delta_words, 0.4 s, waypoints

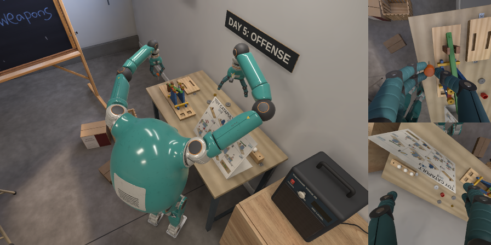R 258 775 916, -1 100 0, -89 0 46, 126, tips 0 -75 146, 12 74 147, -12 74 147. L -201 978 1348, 4 100 1, 96 -4 29, 12, tips 0 16 145, 12 -13 146, -12 -12 146. Base. Camera 1204, 0 75 66, 100 1 0

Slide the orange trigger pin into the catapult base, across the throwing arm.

R right 0 tipaway 0m500500500 L right 1 down 7 away 3 tipnear 1 ccw 17 tipright 1 close 12t500492497i500507497m500504499 B500500500
